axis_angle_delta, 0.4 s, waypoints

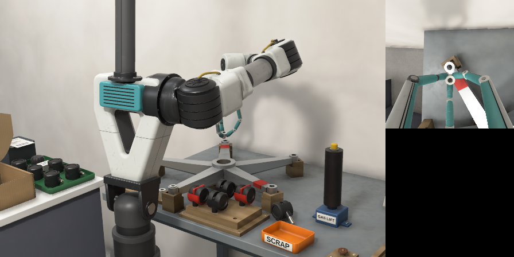R 685 95 113, 16 23 -96, -54 -79 -28, 11, tips 0 -11 199, 11 6 199, -11 7 199. Base. Camera -1080 -941 727, 80 53 -28, 55 -84 -4

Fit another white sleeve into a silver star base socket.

position: -0.2 0.3 0.1; rotation: -0.77 -0.61 0.16 0.2; gripper: 0.0; thumb: 0.0 0.7 -0.2; index: -1.0 -0.7 -0.4; middle: 0.9 -0.5 -0.3
base: 2.5 -0.8 0.7
